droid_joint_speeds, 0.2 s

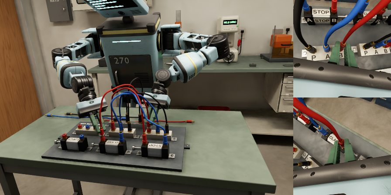R joints 101 9 -101 60 -96 32 11, 678 45 105, 49 51 -71, 71 -70 -2, 12. L joints 105 51 -112 113 -148 46 76, 560 209 87, 69 -20 -70, -27 -96 1, 12. Torso joints 476. Base. Camera 1329 389 478, -91 -22 -34, -21 98 -6

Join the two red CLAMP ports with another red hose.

[-0.07, -0.02, -0.01, -0.06, -0.01, -0.05, -0.04, 1.00, -0.10, -0.02, 0.02, -0.05, -0.09, -0.03, 0.04, 1.00, -0.001, 0.000, 0.000, 0.00]
